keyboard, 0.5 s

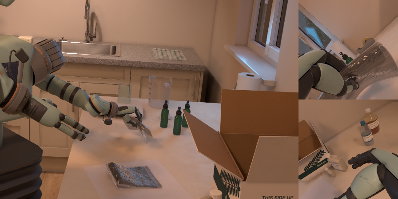R -147 343 909, 40 44 80, 76 34 -56, 81, tips 13 -10 103, 18 89 104, 3 90 105. L 5 647 1717, 53 82 23, -75 58 -33, 0, tips 13 -33 104, 18 -46 106, 4 -46 105. Camera 717, 2 30 95, 100 -8 0

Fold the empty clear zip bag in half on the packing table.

R> d1 L> a3 w4
